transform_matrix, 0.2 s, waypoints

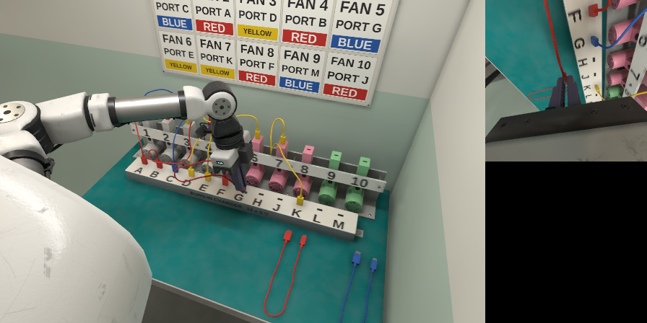R 697 -27 139, -1 -20 -98, 100 -2 0, 7. Base. Camera 186 -261 691, 69 31 -65, 40 -92 -1
matrix: 0.019 1.000 -0.006 0.697 0.979 -0.019 -0.202 -0.027 -0.202 -0.002 -0.979 0.139; gripper: 0.007
base: 0.000 0.000 0.000

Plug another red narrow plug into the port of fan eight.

matrix: 0.026 1.000 -0.011 0.690 0.919 -0.028 -0.393 0.000 -0.393 0.000 -0.919 0.107; gripper: 0.000
